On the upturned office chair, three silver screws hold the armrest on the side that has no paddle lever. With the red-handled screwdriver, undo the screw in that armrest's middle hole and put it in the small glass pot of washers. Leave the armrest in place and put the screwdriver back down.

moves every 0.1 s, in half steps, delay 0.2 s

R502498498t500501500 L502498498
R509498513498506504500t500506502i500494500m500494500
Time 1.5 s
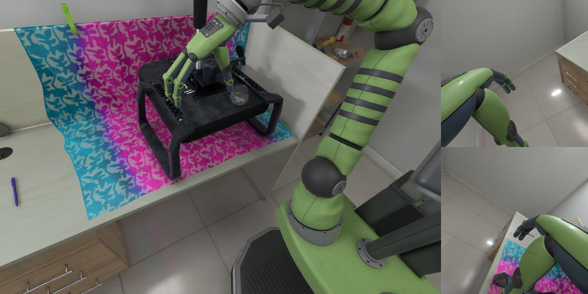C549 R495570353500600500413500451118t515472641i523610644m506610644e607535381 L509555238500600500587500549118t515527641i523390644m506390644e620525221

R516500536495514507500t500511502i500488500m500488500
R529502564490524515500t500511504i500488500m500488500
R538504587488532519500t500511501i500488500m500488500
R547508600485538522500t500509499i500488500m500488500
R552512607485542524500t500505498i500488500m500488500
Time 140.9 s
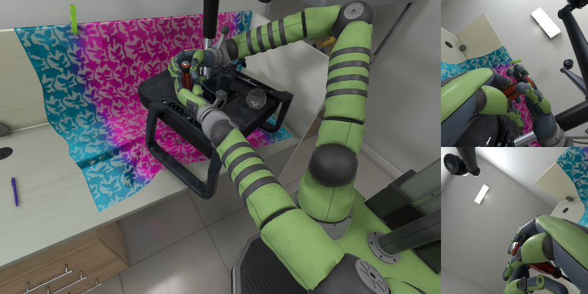C549 R481579388489500401401500511030t515516646i523561644m506561644e593542411 L487590402509500600600499491028t515478647i524431646m506439644e551583260

R537496492e515488490 L471498505i499510497
R528496481t500504500e513490489 L482498514
R520498470t500496500e509490491 L491498521i500494501
R512500463t500494500i499492498e507492491 L497498526t501494500i501492502
R507502461t500494500i499490497e505492491 L498498530t501493500i501493502
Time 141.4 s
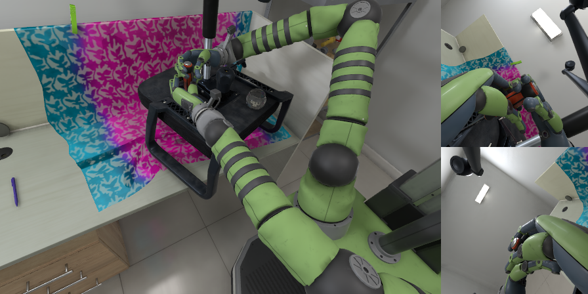C549 R486579388489500401401500511022t515528647i524568645m506562644e596540409 L483590403508500600600500492025t514484646i522448642m506439644e551586262

R503502460i498490497e501494492 L500498532t500492500
R494500465i498490498 L505498529t500491500
R485500470i498490499 L516496520t500491500i500499500
R476500479i498489499 L525496513t500490500
R469500490 L534496504
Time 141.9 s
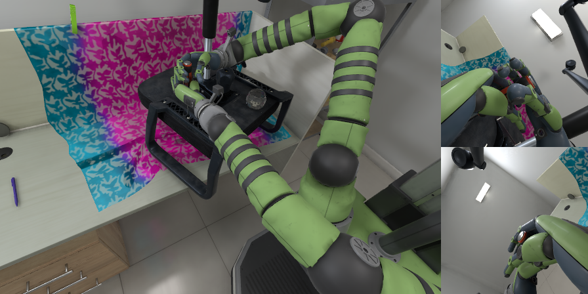C549 R486579382490500400400500510026t514521647i524562643m506561644e596538408 L484591409505500600600500495026t515481647i523439644m506439644e553585269

R471498503 L537498494
R480498516i500503501 L528498481t500499500
R489498525i501506501 L525498473t500504500
R494498532t500505500i501506501 L520498470t500505500i499506499
R496498536 L514500469i499507499
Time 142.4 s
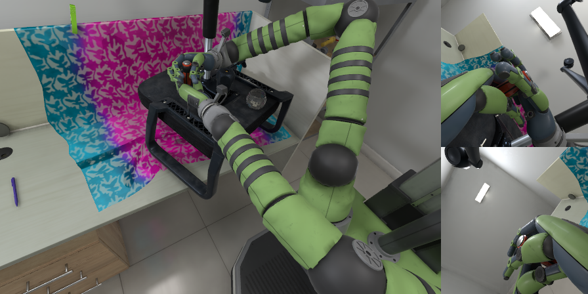C549 R481579383489500401401500511029t515516646i522557643m506561644e594540409 L487590407508500600600500492023t515474647i524434645m506439644e552584265

R496498538t500508500 L508500467i499510499
R496498536t500510500 L506500468t500501500i499512498
Rt500511500 Lt500501500i498515497
Rt501512500 Li498518496
Rt501513500 Li498519496
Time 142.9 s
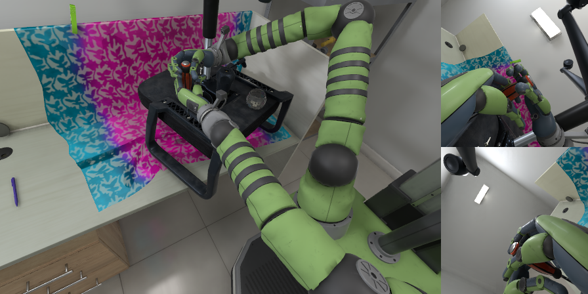C549 R481579389489500401401500511031t515515646i523560644m506561644e593541411 L487590401509500600600499491029t515479647i524430646m506439644e550583259

Rt500514500 Li498521495
Rt500515500 Li497522494
Rt500516500 Li497523494
R509496507t500517500 L500500498i497523494
R534496506t500519499e513494493 L478498501i497523493
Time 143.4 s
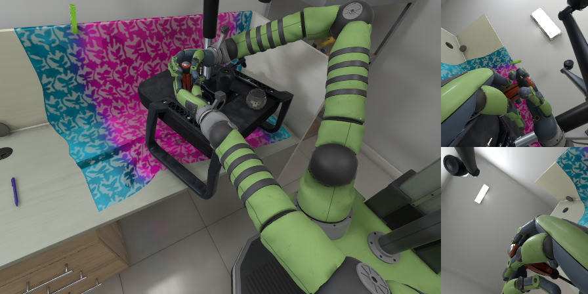C549 R481579389489500401401500511031t515515646i523560644m506561644e593542411 L487590401509500600600499491028t515479647i524433645m506439644e550583259

R545496497t501519499e522486486 L469498508i496523493
R541496481t501515499 L480500520
R524496465 L493502529i499507497
R512498453t500501500i499494499 L500502538i500501500
R493500459t500491501i499493499 L512500536t500494500i500497501
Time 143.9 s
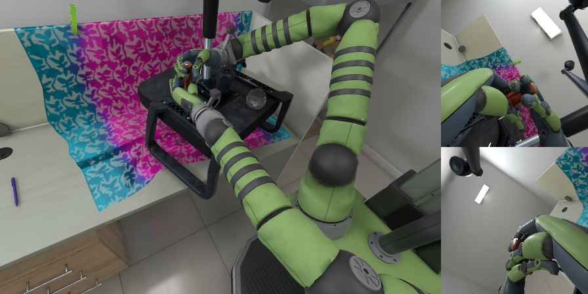C549 R486579388489500401401500511015t515534646i524566645m506561644e596540409 L483590403509500600600500491022t515483646i521454639m506439644e551586262

R469500472t499488501i499493499 L534498522t500493500i501492503
R461498491t500489501i499492499 L542496501t500493500i502488504
R468498512t500494500i499495499 L536498484i502489503
R484498532i500501500 L518498464t499500500
R493498543i500503500 L509498457t500502500i500500501
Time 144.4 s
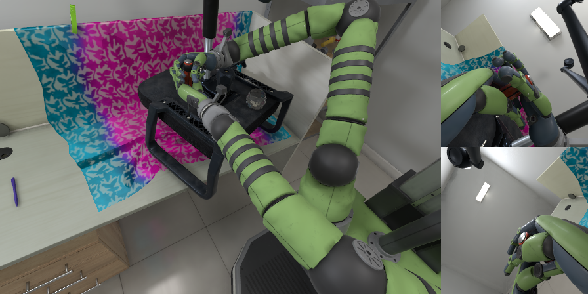C549 R482579383490500400400500510025t515519647i523558643m506561644e593540409 L487590407507500600600500493023t515477647i523439644m506439644e552583266

R507498541 L491498461i499505500
R531496528t500507500e508500499 L469496474t500502500i499508499
R544496505t500508500e520490488 L462498496i499510498
R541496481t500506500e520484482 L472498515i499507498
R527498463t500502500i500499500e514486484 L490500531i500501500
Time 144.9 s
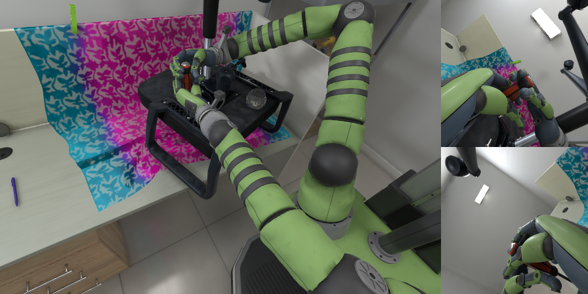C549 R484579390489500401401500511025t515521647i523562644m506561644e594540410 L484590402508500600600500492025t515480647i523440644m506439644e550584261

R514500453t500499500e508488487 L498500538t501496500i500498500
R493500459t500498500i499494499e495494495 L512498534t501494500
R469498472t500498500e477504507 L534496520
R461498491i499493499e468512514 L542496501t500493500
R468500514e472516517 L536498484
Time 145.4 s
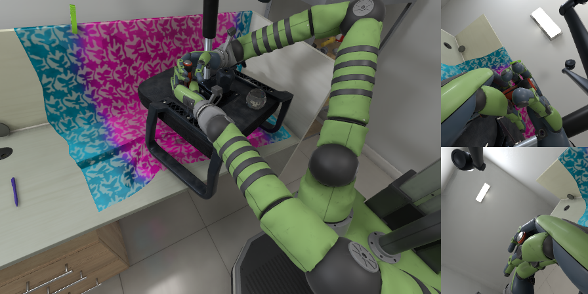C549 R485579384490500400400500510025t515522647i523562644m506561644e595538407 L484590407507500600600500493026t515480647i523440643m506439644e553585267

R484498532i500501500 L518500464t499500500
R493498543 L507500457t500502500i500504500
R507498539t500504500 L491498461i500508499
R531496528t500506500 L469498476t500502500i499510499
R544496505t500508500i500501500 L462498496i499511498
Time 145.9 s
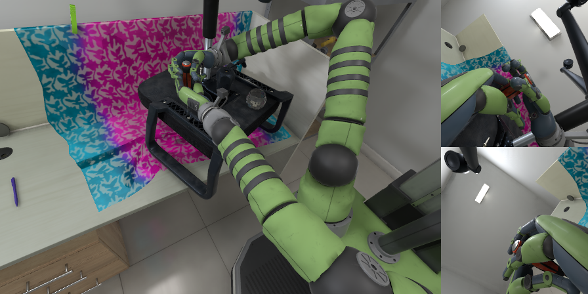C549 R481579387489500401401500511030t515516646i523560643m506561644e592540409 L487590403508500600600500492027t515478647i524432645m506439644e551582262

R543496481t500506500 L472498515i499507499
R527498463i500499500 L491498529i499500500
R513500455t500499500 L498500536t500497500i500497501
R493500461t500498500i499494499e493492495 L512500534i501496501
R469500472i499493499e473500505 L534498522t501494500
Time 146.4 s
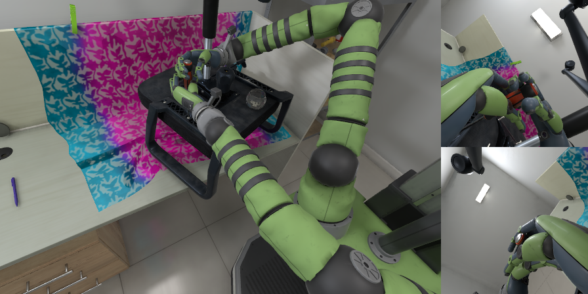C549 R486579387490500401401500510025t515523647i524566644m506561644e596539408 L483590405508500600600500492027t515483646i522442643m506439644e551585264

R461498491i499492499 L542496503t501494500i500499500
R468498512t500499500 L536498482t500495500
R482498532i500501500 L518498464t499500500
R491498541 L507500457t500502500
R495498542t500505500i500503500 L503500460t500502500i499507499
